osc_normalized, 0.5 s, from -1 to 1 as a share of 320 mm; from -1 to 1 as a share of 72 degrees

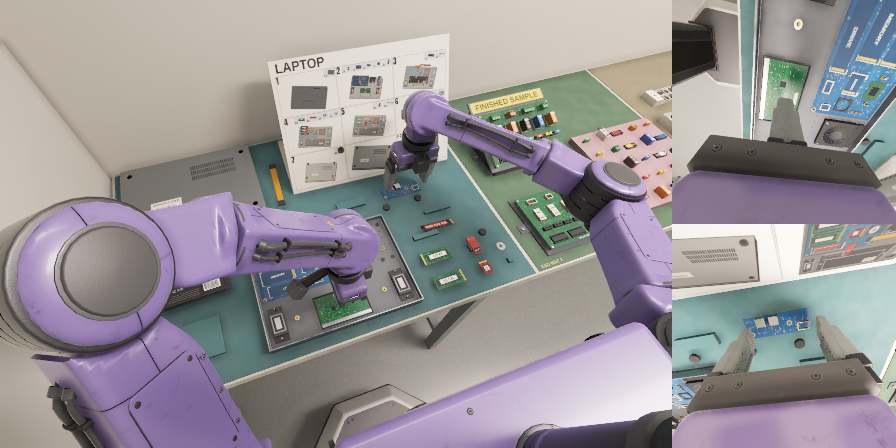R 595 -187 34, 0 0 -100, 1 -100 0, 86. L 359 64 57, 0 0 -100, 100 1 0, 0. Base. Camera 123 174 712, 50 -19 -84, -33 -95 2

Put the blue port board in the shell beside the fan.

[0.002, 0.006, -0.051, 0.000, 0.000, 0.007, -0.83, 0.000, 0.000, 0.000, 0.000, 0.000, 0.000, 1.00, 0.000, 0.000, 0.000]
